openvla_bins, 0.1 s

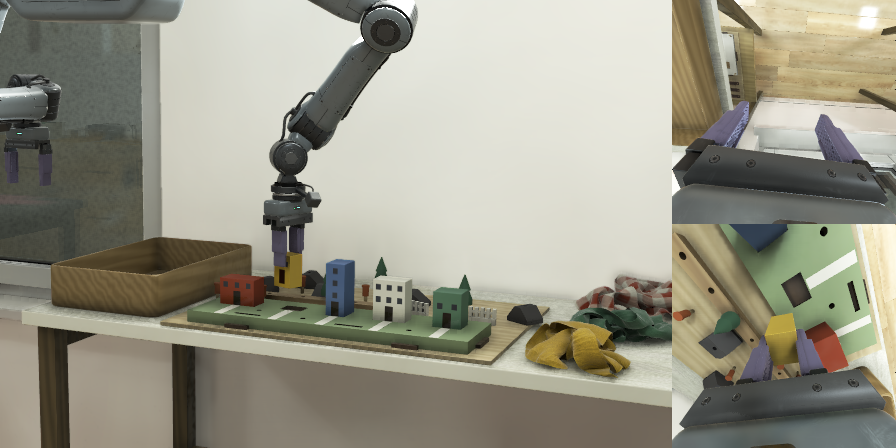R -98 71 2210, -1 99 15, -68 10 -73, 34. L -719 -105 2547, -1 99 14, -87 -8 49, 94. Base. Camera 517, 1 -99 -15

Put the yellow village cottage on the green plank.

130 132 118 128 113 126 69 128 128 128 128 128 128 255 128 128 128
